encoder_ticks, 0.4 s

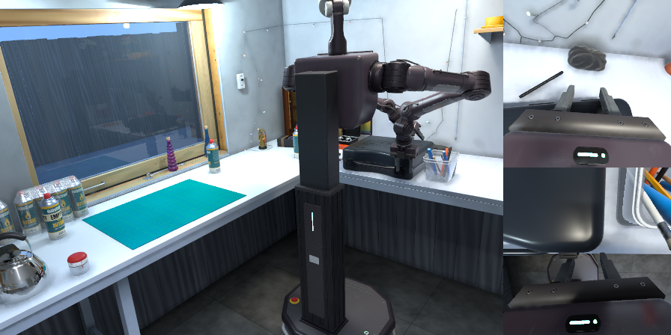R joints 76 49 -113 121 -60 -34 153, 352 -168 67, 18 2 -98, 5 -100 -1, 48. L joints 73 -1 -103 48 -25 -23 122, 705 -101 123, 67 -28 -69, -20 -96 19, 48. Torso joints 816. Base. Camera -1324 -770 678, 70 65 -31, 66 -75 -9
2916,2605,764,3426,1370,1663,3787,48,2880,2034,873,2596,1760,1789,3440,48,816,0,0,2048

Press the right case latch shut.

2924,2601,752,3427,1380,1644,3804,70,2876,2025,882,2583,1731,1801,3446,70,816,0,0,2048
